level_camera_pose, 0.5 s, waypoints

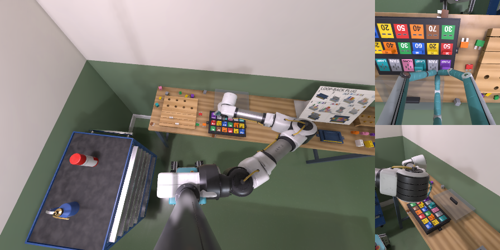R 243 992 479, 1 98 18, -81 -10 57, 4, tips 0 -9 199, 7 3 199, -7 4 199. Base. Camera 1093, 0 93 36, 100 0 0
R561748370501598518419490557004t500500500i500500500m500500500 B500500500

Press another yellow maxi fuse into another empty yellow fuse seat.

R552744378501598521418488555005t500499501i502501501m499501501
